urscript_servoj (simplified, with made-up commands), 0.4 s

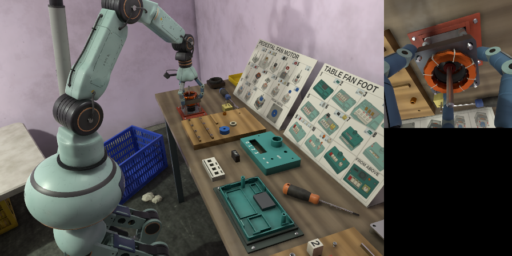R joints -34 24 97 -8 50 -6, 408 285 82, 1 0 -100, 71 70 1, 90, tips 0 -58 147, 44 26 147, -44 25 146. Torso joints 190. Base. Camera 110 -925 633, 20 84 -50, 95 -29 -9
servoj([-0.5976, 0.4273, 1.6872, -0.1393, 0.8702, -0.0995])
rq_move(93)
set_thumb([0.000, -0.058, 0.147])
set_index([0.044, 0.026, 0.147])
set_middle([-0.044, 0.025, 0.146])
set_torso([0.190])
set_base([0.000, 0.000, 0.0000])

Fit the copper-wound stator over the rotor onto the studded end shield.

servoj([-0.5950, 0.4370, 1.6938, -0.1407, 0.8525, -0.0996])
rq_move(120)
set_thumb([0.000, -0.033, 0.145])
set_index([0.012, 0.007, 0.138])
set_middle([-0.011, 0.007, 0.137])
